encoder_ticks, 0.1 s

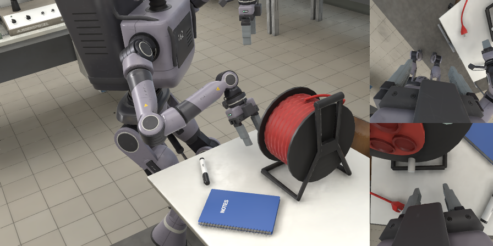R joints 34 54 -37 120 36 -98 76, 461 -341 841, 44 -24 -86, -56 -82 -6, 58. L joints 119 2 -91 75 -62 97 -105, 403 -28 1072, 0 0 -100, 0 -100 0, 94. Torso joints 310. Camera 696 -1616 1681, -30 81 -51, 95 28 -12
2440,2657,1631,3409,2457,932,2914,58,3402,2072,1015,2904,1343,3156,851,94,310

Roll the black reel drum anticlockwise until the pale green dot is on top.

2489,2565,1589,3328,2377,930,2927,58,3402,2072,1015,2904,1343,3156,851,94,310
